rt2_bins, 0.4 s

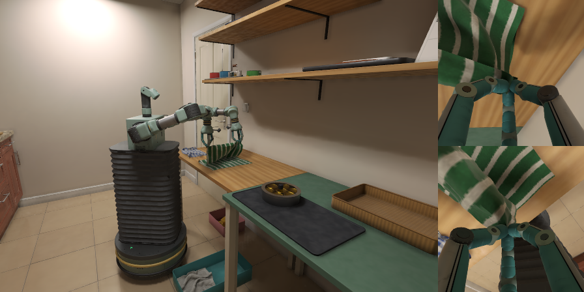R 442 60 156, 0 0 -100, -64 -77 0, 3, tips 0 -13 142, 7 -1 145, -8 -2 145. L 680 218 159, 23 0 -97, 16 99 4, 3, tips 0 6 146, 10 -6 141, -7 -8 146. Base. Camera 632 -1552 546, -6 97 -24, 100 7 1

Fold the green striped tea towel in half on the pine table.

0 143 107 105 128 128 128 225 128 128 128 128 128 128 128 128 128 144 106 105 127 124 128 228 128 128 128 128 128 128 128 128 128 128 128 128
